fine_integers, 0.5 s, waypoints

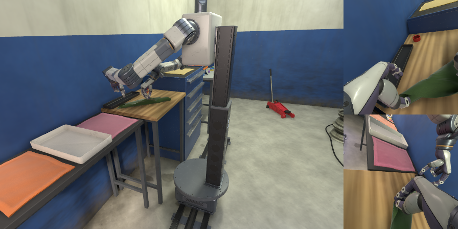R 412 71 918, 0 0 -100, 63 77 0, 0, tips 16 38 125, 24 48 125, 6 47 125, -10 43 56, -22 41 51. L 581 130 943, -21 -20 -96, -68 74 0, 61, tips 15 -9 124, 24 -84 125, 7 -85 126, -9 -40 66, -21 -39 59. Base. Camera -284 1140 1343, 39 -83 -41, -91 -41 -3
41218,7107,91818,-10564,-29559,-29,0,1589,3760,12463,2394,4801,12500,623,4701,12522,-1000,4306,5596,-2162,4134,5087,58055,12991,94300,10427,-26733,1580,6078,1455,-873,12435,2387,-8440,12512,654,-8462,12555,-950,-3990,6625,-2097,-3930,5927,0,0,0

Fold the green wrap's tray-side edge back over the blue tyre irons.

40059,7239,87418,-12040,-28974,0,29,1915,7164,10818,1797,3152,11702,406,3260,11602,-993,4270,5592,-2091,4049,5160,58109,12892,94209,10429,-26736,1578,6022,1461,-881,12437,2384,-8444,12509,655,-8501,12496,-956,-3991,6639,-2073,-3931,5929,-2,-27,-12
